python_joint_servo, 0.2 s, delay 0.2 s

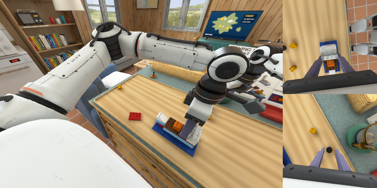R joints 98 1 -101 33 -72 80 -21, 656 -52 73, 12 15 -98, 78 -63 0, 46. L joints 106 18 -95 101 105 -87 -10, 399 21 90, 0 0 -100, -100 4 0, 63. Torso joints 275. Base. Camera 138 50 432, 61 45 -65, 59 -80 0
right.servo_j([1.712, 0.025, -1.770, 0.577, -1.261, 1.401, -0.361])
right.gripper.move(0.046)
left.servo_j([1.854, 0.308, -1.665, 1.768, 1.833, -1.510, -0.168])
left.gripper.move(0.063)
torso.move(0.275)
base.move(0.000, 0.000, 0.000)

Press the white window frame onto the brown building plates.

right.servo_j([1.711, 0.023, -1.770, 0.576, -1.261, 1.401, -0.362])
left.servo_j([1.841, 0.303, -1.672, 1.764, 1.820, -1.501, -0.174])
left.gripper.move(0.047)
